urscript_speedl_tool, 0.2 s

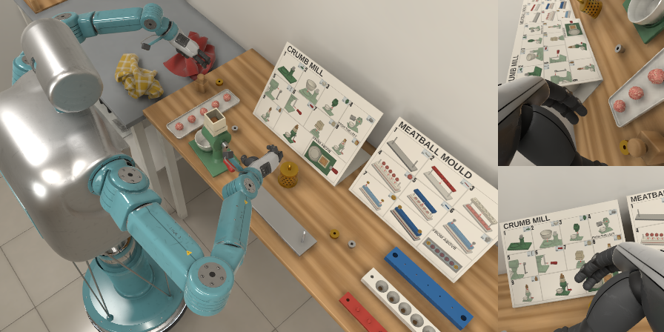R 36 1064 766, -24 61 75, 95 -2 32, 63, tips 15 8 124, 24 86 125, 7 86 125. L -178 1118 1218, 22 91 36, -86 0 51, 64, tips 15 -7 124, 24 -87 126, 6 -86 125. Base. Camera 2150, 1 83 56, 100 -1 0

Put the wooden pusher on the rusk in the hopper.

speedl(in_tool([0.000, 0.000, 0.000, 0.00, 0.00, 0.00]), a=5) # right
rq_move(87) # right
set_thumb([0.000, 0.000, 0.000]) # right
set_index([0.000, 0.000, 0.000]) # right
set_middle([0.000, 0.000, 0.000]) # right
speedl(in_tool([0.068, 0.011, 0.165, 0.00, 0.00, 0.00]), a=5) # left
rq_move(86) # left
set_thumb([0.000, 0.000, 0.000]) # left
set_index([0.000, 0.000, 0.000]) # left
set_middle([0.000, 0.000, 0.000]) # left
set_base([0.000, 0.000, 0.00])
